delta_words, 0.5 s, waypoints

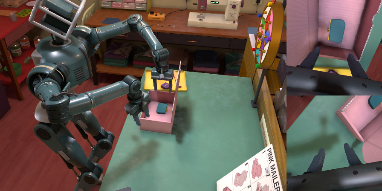R -7 826 928, 21 97 10, 65 -22 73, 50. L 102 873 1222, 7 100 0, -95 7 30, 71. Base. Camera 1848, 0 60 80, 100 1 0

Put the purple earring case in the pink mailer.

R right 0 L right 16 down 11 away 157 tipaway 1 cw 19 tipleft 3 B500500500
